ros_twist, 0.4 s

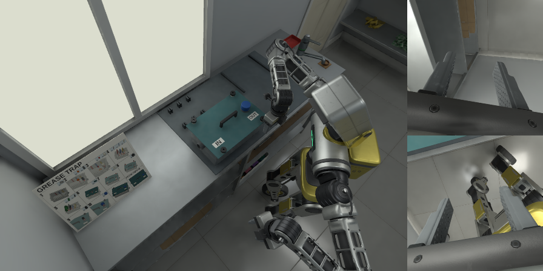R 255 -104 266, 0 0 -100, -62 -78 -1, 62. L 290 365 262, 29 -11 -95, -54 80 -26, 50. Base. Camera 460 562 1219, 8 -50 -86, -98 -18 1

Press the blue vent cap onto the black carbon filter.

finished: true
